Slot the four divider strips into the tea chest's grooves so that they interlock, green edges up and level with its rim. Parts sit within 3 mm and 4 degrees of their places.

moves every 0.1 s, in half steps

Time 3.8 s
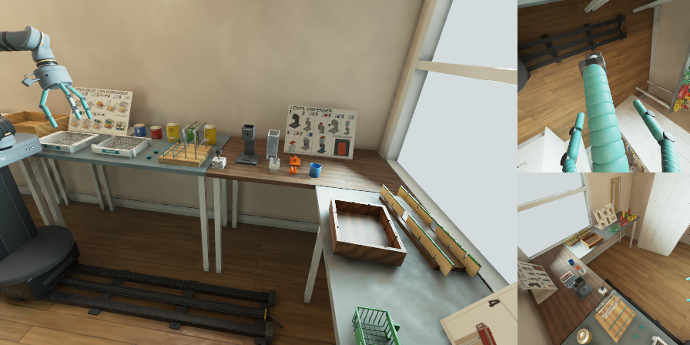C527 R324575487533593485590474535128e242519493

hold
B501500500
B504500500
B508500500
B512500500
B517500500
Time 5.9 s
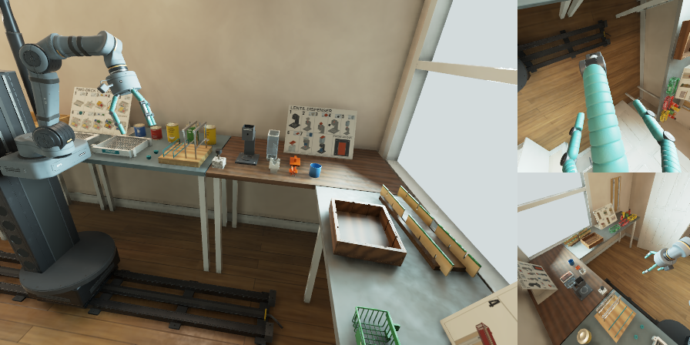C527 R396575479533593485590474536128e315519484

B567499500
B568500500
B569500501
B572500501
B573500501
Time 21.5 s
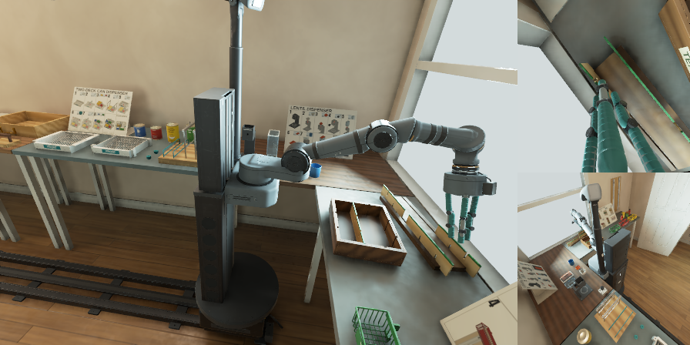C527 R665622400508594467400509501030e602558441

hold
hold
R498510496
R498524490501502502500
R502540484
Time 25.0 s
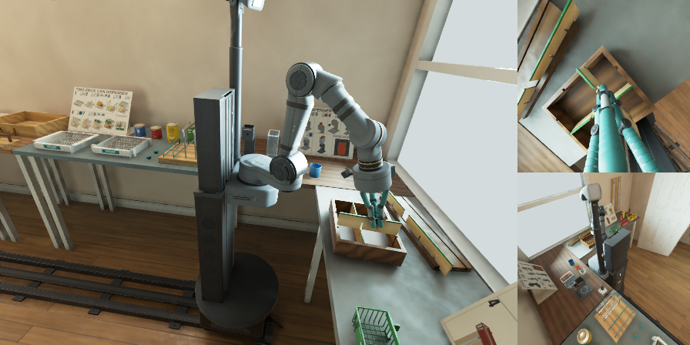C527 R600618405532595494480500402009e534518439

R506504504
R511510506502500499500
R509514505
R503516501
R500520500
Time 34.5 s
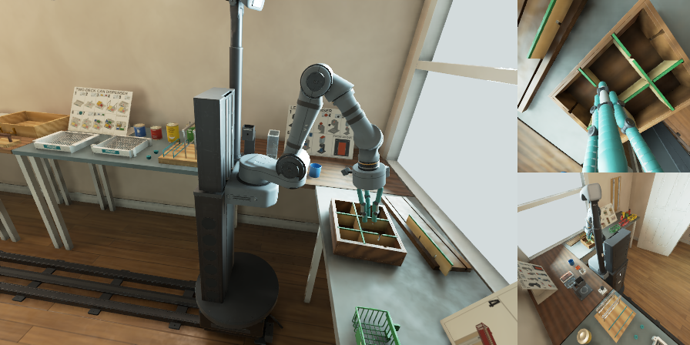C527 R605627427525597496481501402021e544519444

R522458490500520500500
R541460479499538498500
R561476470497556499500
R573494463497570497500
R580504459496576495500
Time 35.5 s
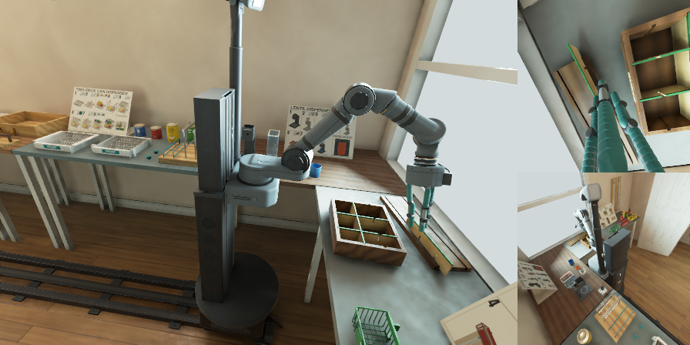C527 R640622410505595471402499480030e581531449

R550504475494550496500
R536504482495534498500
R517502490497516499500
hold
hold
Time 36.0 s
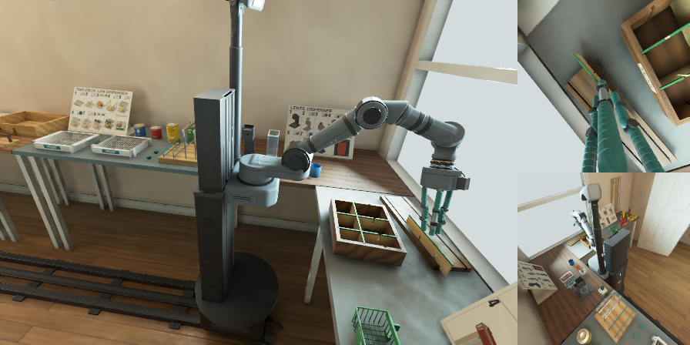C527 R647622407499595468400499502030e592541447

R501500502
R502502499
R498510496
R492522493499502498500
R494538487
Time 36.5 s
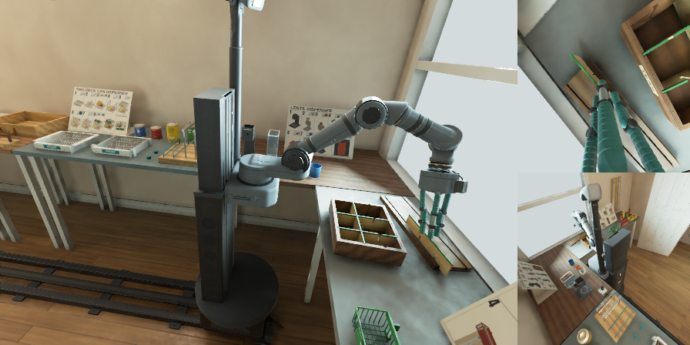C527 R646625406500595467400500502030e592541447

R501550482500500500470
R502544484
R502526490
R501508497
hold
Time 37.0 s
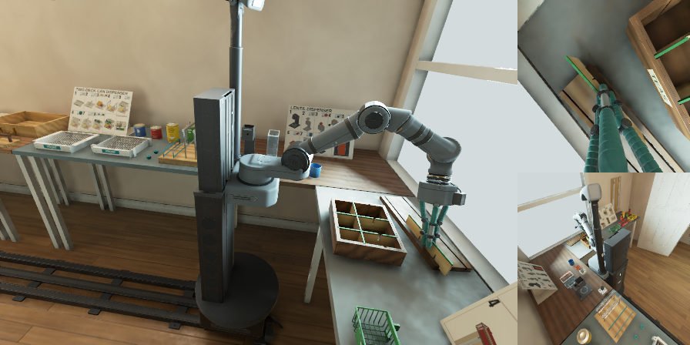C527 R646633403499595467400500502010e594544445

hold
R500500500
hold
hold
R500480500
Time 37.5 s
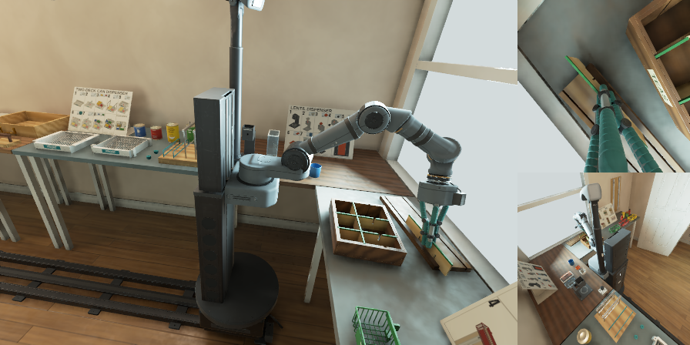C527 R646633403499595467400500502009e594544445

R498456501
R493430503500500500500
R483418506500502500500
R451434518500508500500
R417458529501512502500
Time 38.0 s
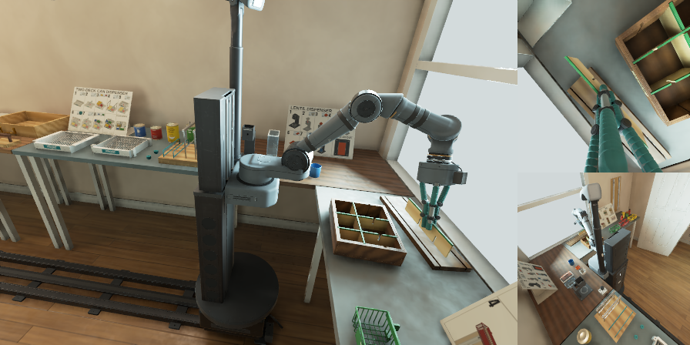C527 R639616405500595467400501505009e586536447

R396480538499514503500
R393496540501514502500
R396506538502514504500
R406508534502514504500
R430514525502510504500
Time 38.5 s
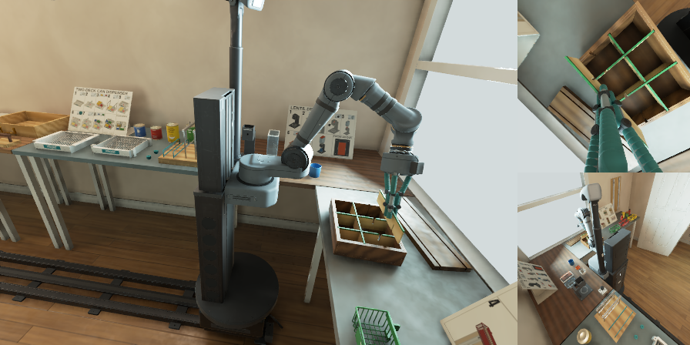C527 R614615414496594467401501516009e566523457

R457518517501506502500
R482514508501504502500
R495506502
hold
hold
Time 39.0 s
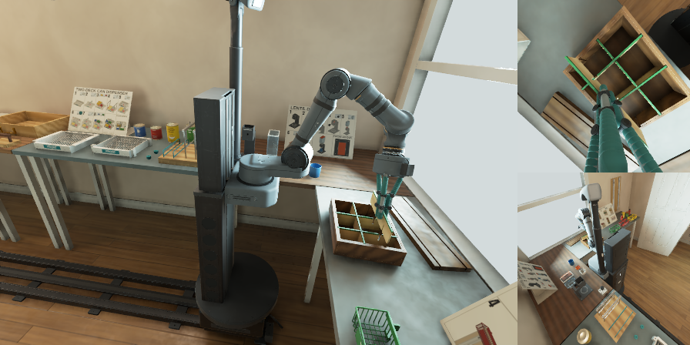C527 R608618416494595468402500519009e563522459

R497504499
R495510498
R495516498
R497518499
R500520500
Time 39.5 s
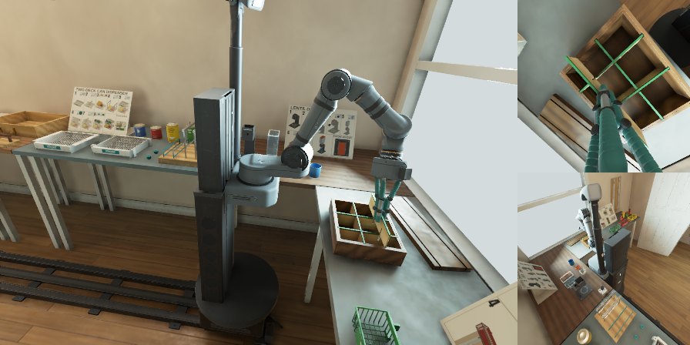C527 R608621416494595468402500519009e564522458

R501524502
R500532500
R500536500
R500536500502500499500
R501532502
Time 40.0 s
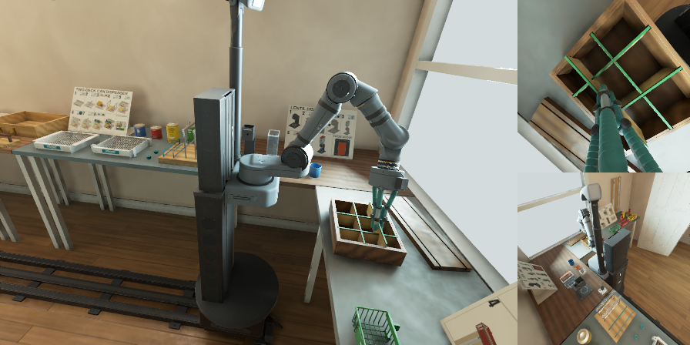C527 R608630416494595468402500519009e568524457

R500524500
R498516501500500500512
hold
R501502502
hold
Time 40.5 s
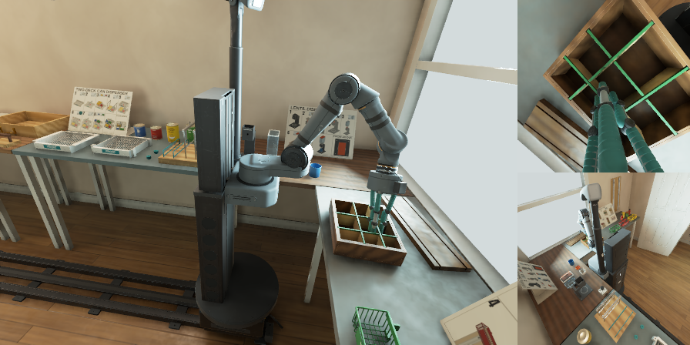C527 R608633416494595468402500519021e570525456

hold
hold
R500488500
R500474500
R500464500
R497456499500500500540
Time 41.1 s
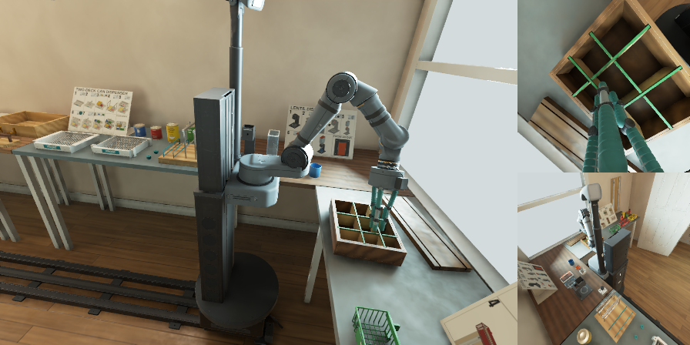C527 R608629416494595469402500519021e568524457

R497440499502500495540
R496424502504498489540
R491418509513494475540
R486422513518488461540e373480509
R485440511518488461540
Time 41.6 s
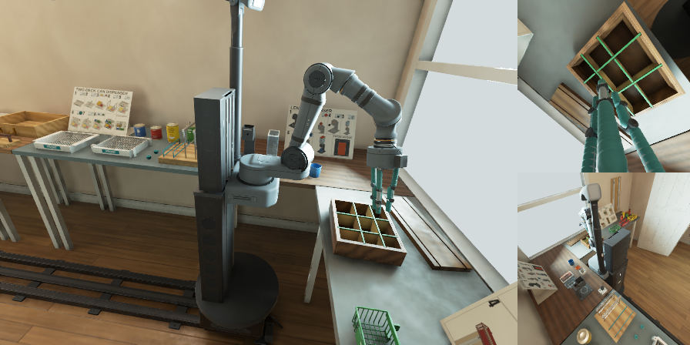C527 R606609418514596476403517515037e546518460

R488460508515490471534
R496480506509494485500
hold
hold
hold
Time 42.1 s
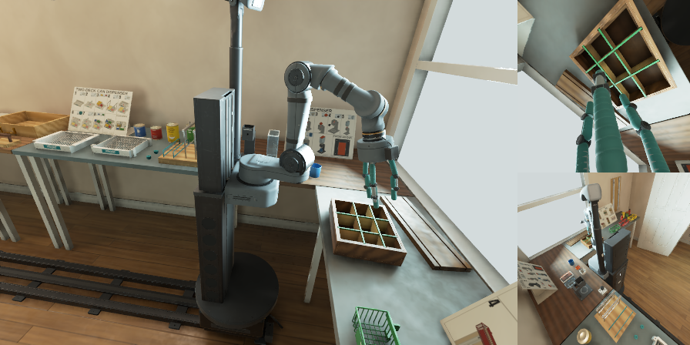C527 R605603419528595484405530512071e535519461

hold
hold
hold
hold
hold
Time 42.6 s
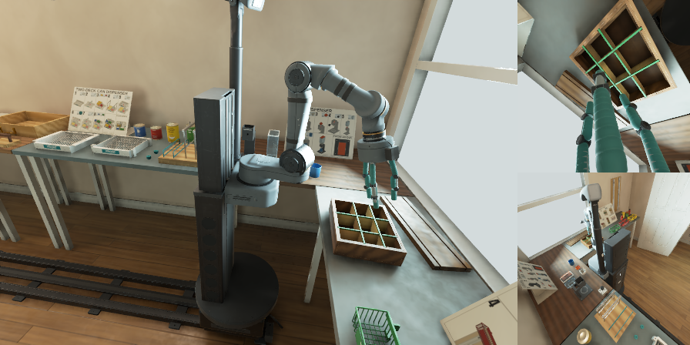C527 R605603419528595484405530512071e535519461

hold
hold
hold
hold
hold
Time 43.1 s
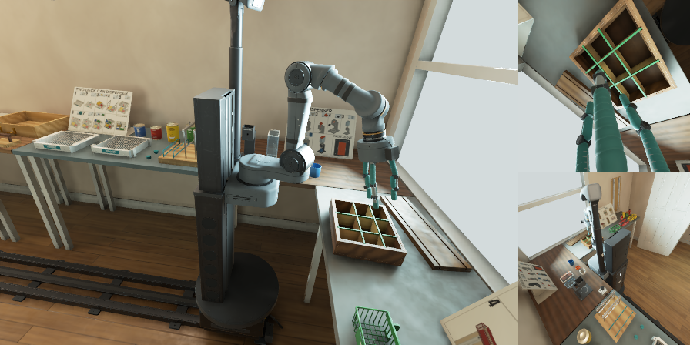C527 R605603419528595484405530512071e535519461

done
